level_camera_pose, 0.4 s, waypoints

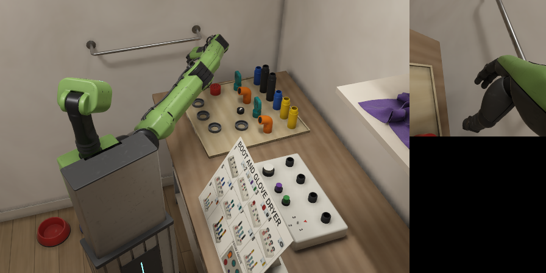R -43 1045 1652, 8 92 39, -90 -11 43, 68, tips 15 5 125, 24 88 125, 6 88 125, -10 40 66. Base. Camera 1187, -1 67 75, 100 2 0
R489761663508592539410489543068t500500500i500500500m500500500r500500500 B500500500

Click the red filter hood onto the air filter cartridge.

R506772659509595529424488563068
